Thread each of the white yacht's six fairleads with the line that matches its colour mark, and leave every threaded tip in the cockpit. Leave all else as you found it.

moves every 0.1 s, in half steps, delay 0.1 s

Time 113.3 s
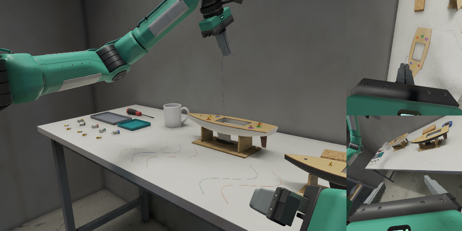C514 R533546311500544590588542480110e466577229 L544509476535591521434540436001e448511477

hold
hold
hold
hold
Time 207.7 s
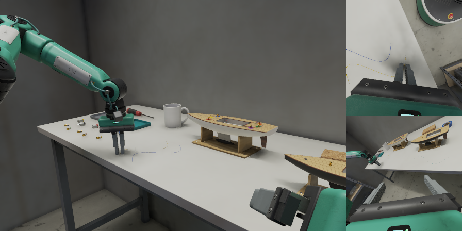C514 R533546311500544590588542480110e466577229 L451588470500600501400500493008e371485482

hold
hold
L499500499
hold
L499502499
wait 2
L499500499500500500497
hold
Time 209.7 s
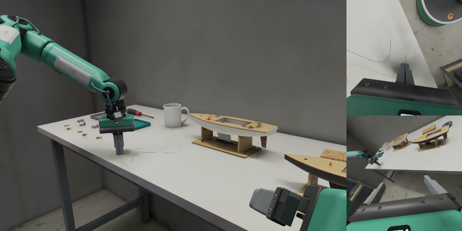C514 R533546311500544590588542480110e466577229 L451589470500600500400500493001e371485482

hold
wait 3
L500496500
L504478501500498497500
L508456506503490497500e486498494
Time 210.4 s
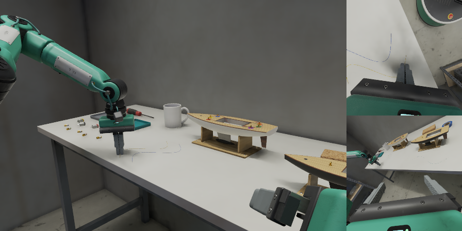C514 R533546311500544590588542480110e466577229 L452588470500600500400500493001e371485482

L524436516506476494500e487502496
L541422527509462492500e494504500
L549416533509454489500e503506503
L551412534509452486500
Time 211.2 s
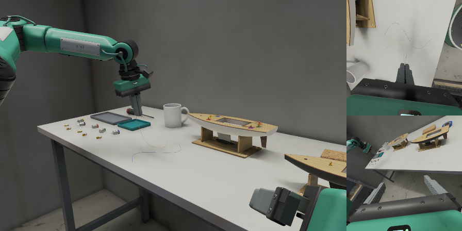C514 R533546311500544590588542480110e466577229 L470555483511598514421517441001e370486482

L541410530506450480500e520518511
L539408526503444477500
L535412521503436475500
L537414517500428469500
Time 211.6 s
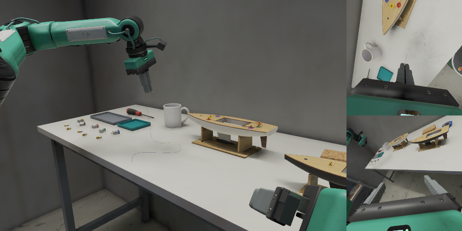C514 R533546311500544590588542479110e466577229 L479536489519596523455529416001e374489484

L535424513496426467500
L537430506490424467500e551532517
L541436502485422467500
L547442496480422469500
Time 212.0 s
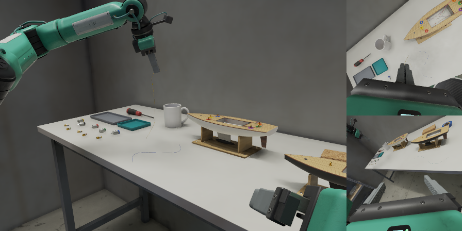C514 R533546311500544590588542479110e466577229 L487520492525592530513528405001e382492486

L548452489479428473500
L548462486479436476500
Re501500501 L544472485482444479500e629604500
Re501500501 L538482485485452484500e593552492
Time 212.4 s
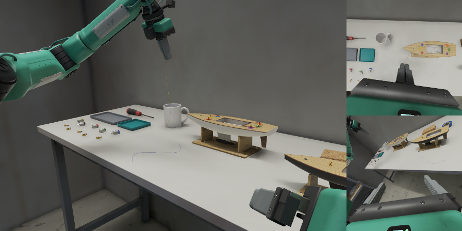C514 R533546311500544590588542479110e466577229 L498511490528592528562505422001e403509490

Re500500500 L535476482487458484500e565510492
Re500500500 L535480482489462486500e551494492
R497498497e500500500 L541484482486456486500e550490490
Re503500506 L562484475480442480500e567486485
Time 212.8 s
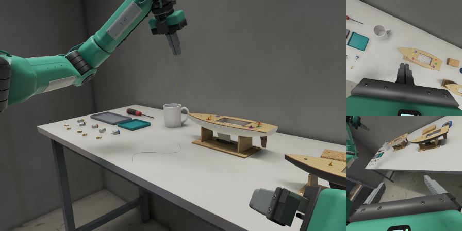C514 R533546311500544590588542479110e466577229 L506507487528592528583491445001e417514489

L579484464478430477500e582484475
L588486458478426477500e591486470
L588488455476426479500e589488465
L584490457476428479500e578478465
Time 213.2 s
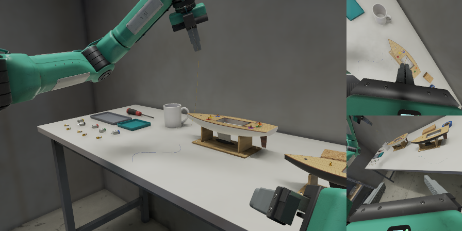C514 R533546311500544590588542479110e466577230 L524504479528592527596472495001e434511484

L580492458478428477500e560462469
L568492461479430479500e550464471
L558492465480438480500e551478469
L551494472486456486500e547488471
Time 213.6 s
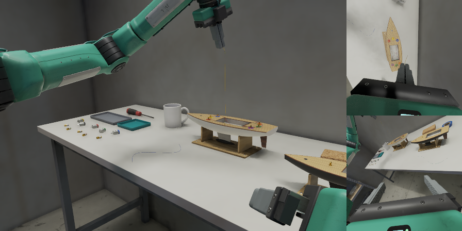C514 R533546311500544590588542480110e466578230 L540503471528592526579462548001e448505477

L541498479492474491500
L528502486
L517508489
L509518494501500499500
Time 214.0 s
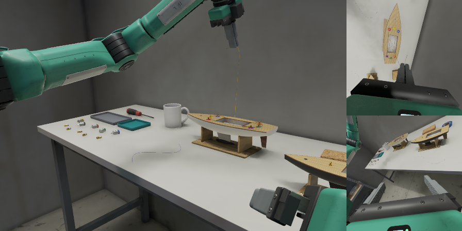C514 R533546311500544590588542479110e466578230 L549503467528592526568462563001e455503472

L503524497
L499524499
L493524501
L483528511
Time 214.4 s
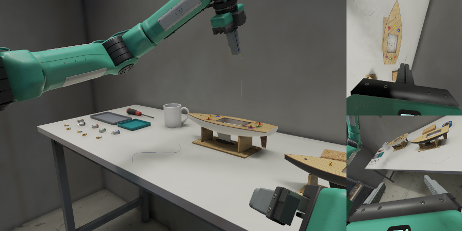C514 R533546311500544590588542480110e466578230 L550509467529592526567461563001e455505473

L470542524499500501500
L456558538
L449570545497500503500
L446574548
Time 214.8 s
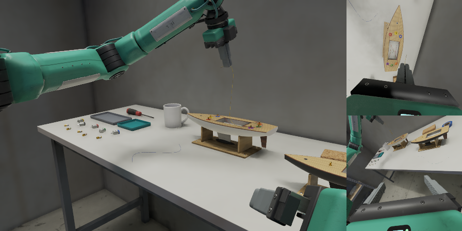C514 R533546311500544590588542480110e466578230 L543520473528592526568462563001e447510478

L447576546
L447576546499500501500
L447574546496500504500
L452574542496500504500
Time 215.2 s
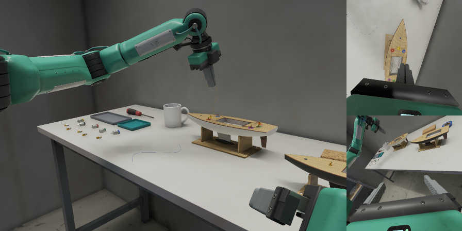C514 R533546311500544590588542480110e466578230 L532537484527593524568464564001e431515485

L457576536494500506500
L464574532491500508500
L470570529491504511500
L473556527496512510500
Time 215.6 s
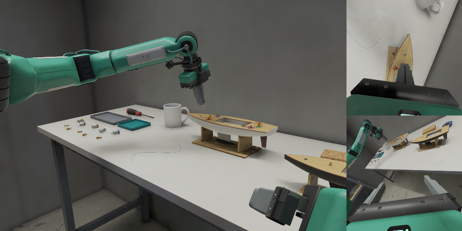C514 R533546311500544590588542480110e466578230 L524554492521596519570471565001e420516488

L477536525501530510500
R497498497 L486516520508560514500
L493502516515584516500
L497498511517592514500
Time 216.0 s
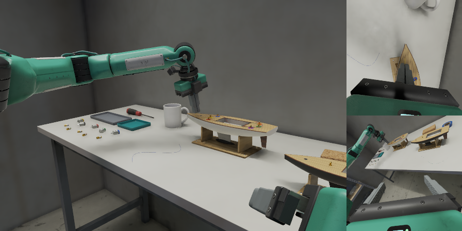C514 R533546311500544590588542480110e466578230 L520561498518597516590477538001e416516489

L500496511518594516500
L503496509518592516500
L504496507518594516500
L504496504518594516500
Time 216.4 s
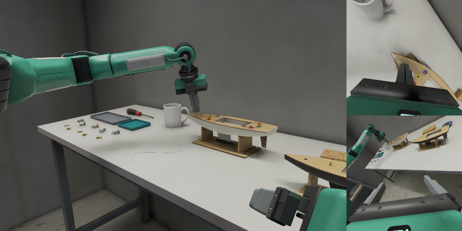C514 R533546311500544590588542480110e466578230 L521561500518597516594488469001e417517489

L504496501518594516500
L506494497517594517500
L506494497517594517500
L507496496518594516500
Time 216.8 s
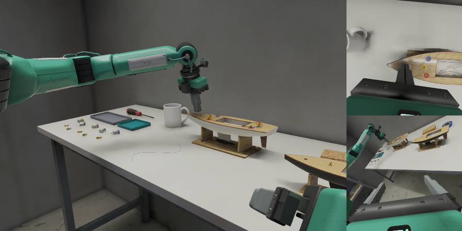C514 R533546311500544590588542480110e466578230 L522561501518597516552505415001e418517488

L503496494515594516500
L501496493514594517500e513498499
L501496490514594517500
L502498487514594517500
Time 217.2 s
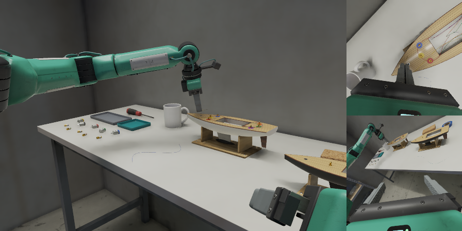C514 R533546311500544590588542480110e466578230 L523561500517597515484518403001e420517488

L500502489511586517500
L500504492508568514500
L501504493506544509500
L501500496503522503500
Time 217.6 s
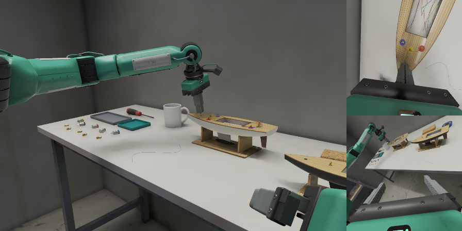C514 R533546311500544590588542480110e466578230 L524562498515598514433520429001e422517488

hold
L496496499500500500500
hold
hold
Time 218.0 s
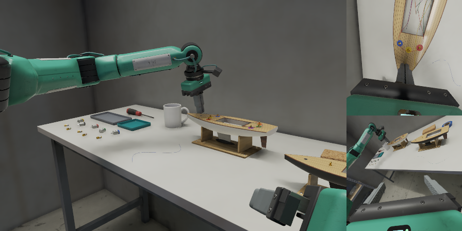C514 R533546311500544590588542480110e466578230 L524562498515598514428520433001e422518487

L507504496
L511510494
L509508494
hold
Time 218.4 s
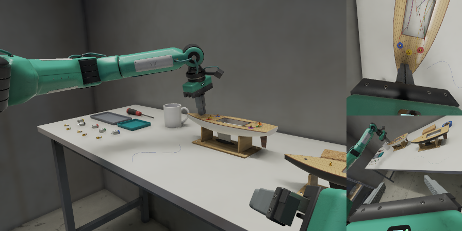C514 R533546311500544590588542480110e466578230 L526564497515598514428520433001e424518487

hold
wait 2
L500498497
L500498494
L500498494
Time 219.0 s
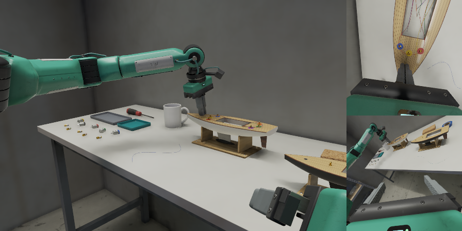C514 R533546311500544590588542480110e466578230 L526564497515598514429520433001e424518487

L500496494
L500496494
L501496493
L501496493
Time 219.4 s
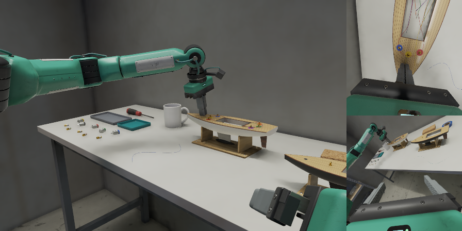C514 R533546311500544590588542480110e466578230 L527564496515598514429520433001e425518487

L501496493
hold
hold
L499498499
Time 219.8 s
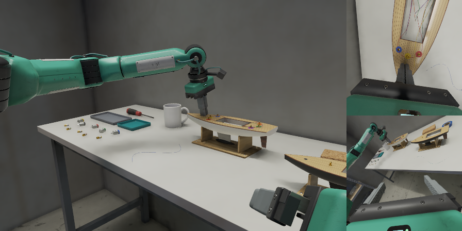C514 R533546311500544590588542480110e466578230 L527564495515598514429520433001e425519487

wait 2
L501496493
L504496487
L506494486
L506494486
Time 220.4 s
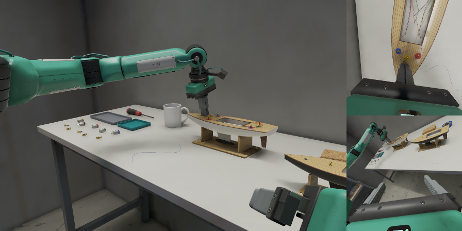C514 R533546311500544590588542480110e466578230 L528564494515598514428520433001e426519486

L506496486
L507496487
L503496492
hold
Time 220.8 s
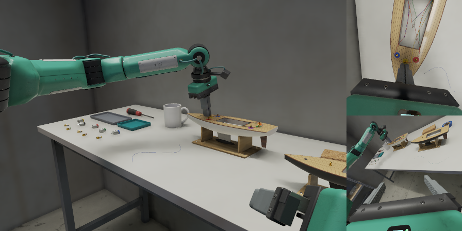C514 R533546311500544590588542480110e466578230 L530563491515598514428520433001e428519486

hold
hold
L499498499500500500508
hold
hold
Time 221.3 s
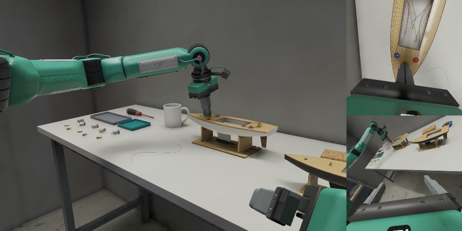C514 R533546311500544590588542480110e466578230 L530563491515598514428520433003e428519486

hold
L499494499
L501484496e507490499
L501476493e511490497
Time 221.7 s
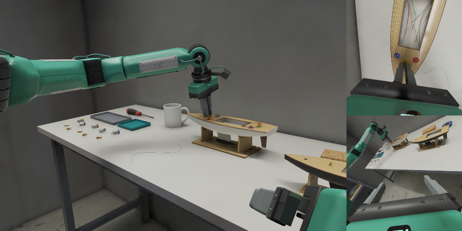C514 R533546311500544590588542480110e466578230 L530563491515598514428520433008e428519486

L501480493
L499492496
hold
hold
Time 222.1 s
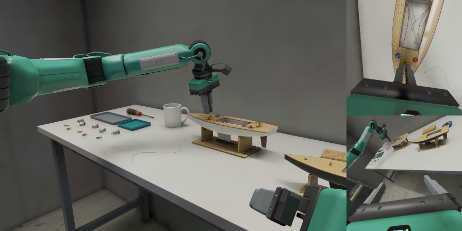C514 R533546311500544590588542480110e466578230 L531560491515598514428520433008e429518486

L503498494496502504500
L507500487490502510500
L513504482486502514500
L513504482484500518500
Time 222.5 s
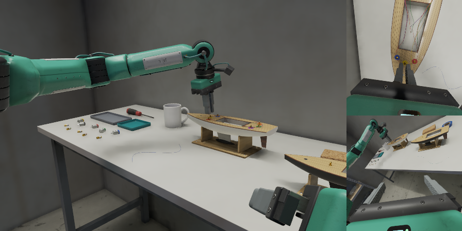C514 R533546311500544590588542479110e466578230 L532561489510599509427513433008e432518485

L510504485487500515500
L507506490491500508500
L501510496496500504500
L497510497
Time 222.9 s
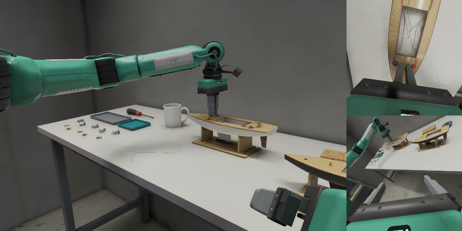C514 R533546311500544590588542480110e466578230 L534563487500600500426500432008e440519481

hold
L499500499
hold
hold
hold
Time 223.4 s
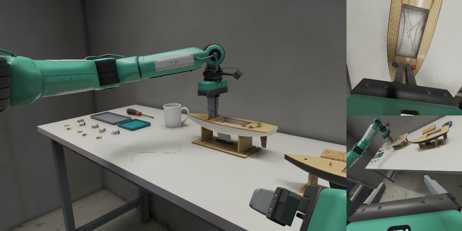C514 R533546311500544590588542480110e466578230 L534564487500600500426500432008e441520481

L496496499
hold
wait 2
L499496499500500500497
hold
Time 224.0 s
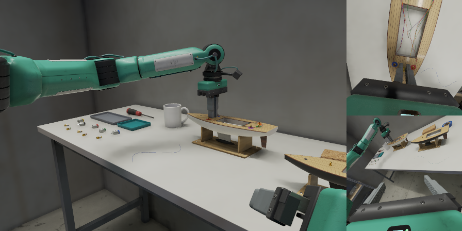C514 R533546311500544590588542480110e466578230 L534564487500600500426500432008e440520481

hold
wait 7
L499496496
L503496492
L509494489
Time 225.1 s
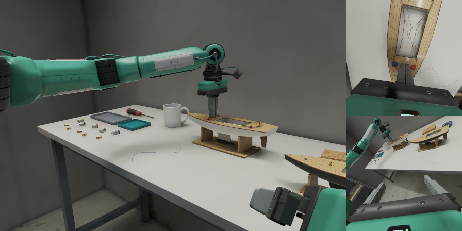C514 R533546311500544590588542480110e466578230 L534564487500600500426500432000e441520481

L511494486
L509494486
hold
hold
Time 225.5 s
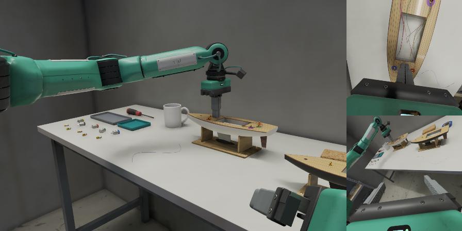C514 R533546311500544590588542480110e466578230 L537563484500600500426500432000e443520480

hold
hold
L513498485504500493500
L526496472509500486500
L531496463510500482500
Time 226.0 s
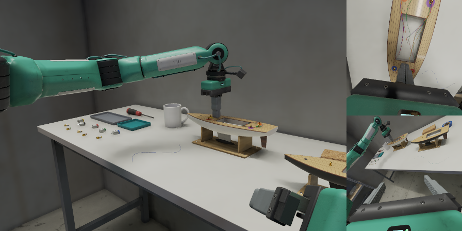C514 R533546311500544590588542480110e466578230 L538563484502600501426502432000e443520480

L531496463510500482500
L533498465509500483500
L531502466507500484500
L527510471506500489500
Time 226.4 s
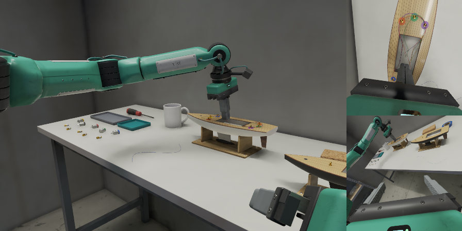C514 R533546311500544590588542480110e466578230 L545563476514599508428516433000e443521480

L521516476
L517518480
L514516483
L507508487
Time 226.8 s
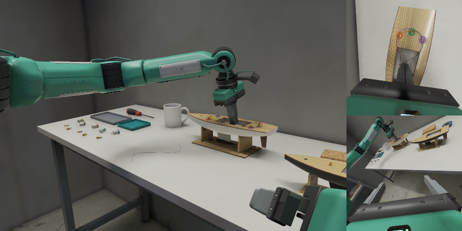C514 R533546311500544590588542480110e466578230 L550567471519598510428521433000e446522478

hold
hold
hold
L499498499501502499509
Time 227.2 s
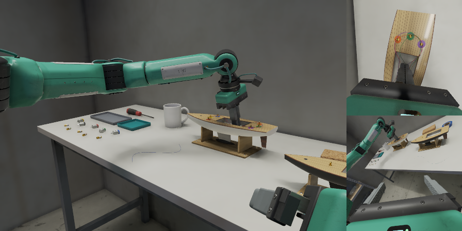C514 R533546311500544590588542480110e466578230 L551568470519598510429521433000e447523477

hold
L497496500500500500500
hold
L497494497
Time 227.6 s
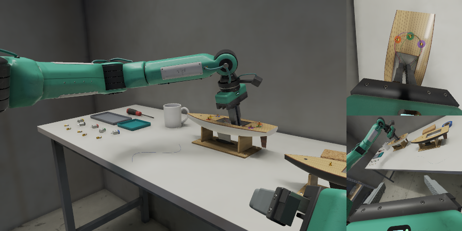C514 R533546311500544590588542480110e466578230 L551568470520597511428522434009e447523477

L497480497
L497464497
L499460499
L499468499
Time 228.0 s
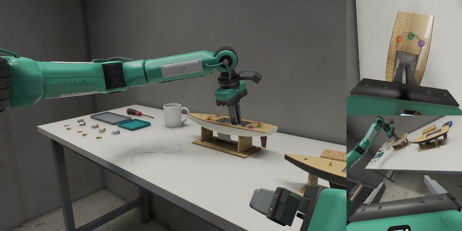C514 R533546311500544590588542480110e466578230 L551565470520598510428522434009e447522477

L499480499
hold
L497496497
hold
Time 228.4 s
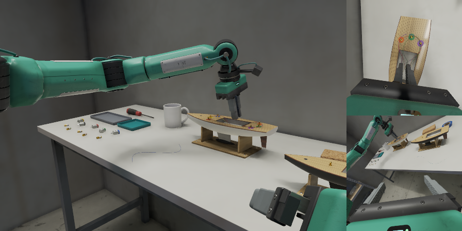C514 R533546311500544590588542480110e466578230 L551561470520598510428522434009e448521477

L494496497
L472492494503504497500
L446486491507510496500
L418486488511514494500
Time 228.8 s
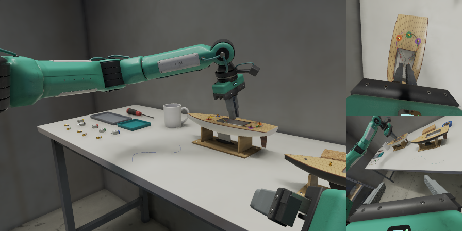C514 R533546311500544590588542480110e466578230 L548560469521597512427523436009e446521479

L400492484513518493500
L391496481513520493500
L393498482514518494491
L391502484511518497500
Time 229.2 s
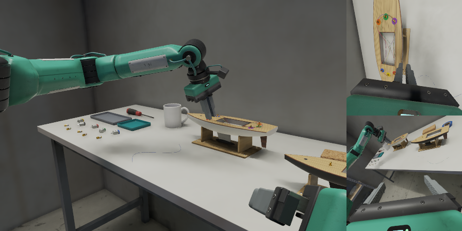C514 R533546311500544590588542480110e466578230 L527559466528594518421533448009e426518487

L390510485510520501500
L390520488506522509500
L391530489501522513500
L393540494496522518500
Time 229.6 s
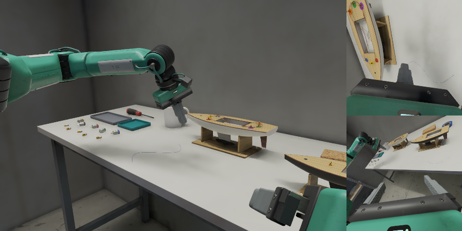C514 R533546311500544590588542480110e466578230 L504562464529594520414534463000e404513490

L395548496491522523510e428480495
L394552498488522525509e434486492
L397552498488522525500e438482491
L400552498486524525500
